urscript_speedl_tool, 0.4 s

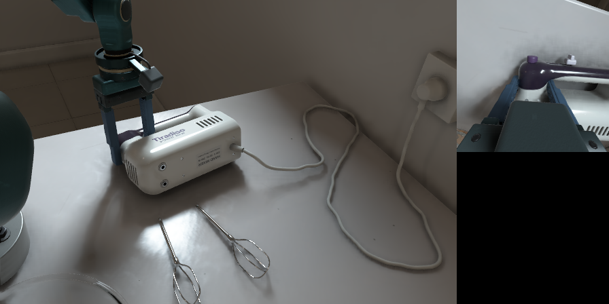R -114 504 591, 10 98 -14, 80 0 60, 50. Camera 534, 6 64 77, 100 -9 0

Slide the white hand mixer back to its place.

speedl(in_tool([0.008, -0.036, -0.002, 0.00, 0.00, 0.00]), a=5)
rq_move(115)
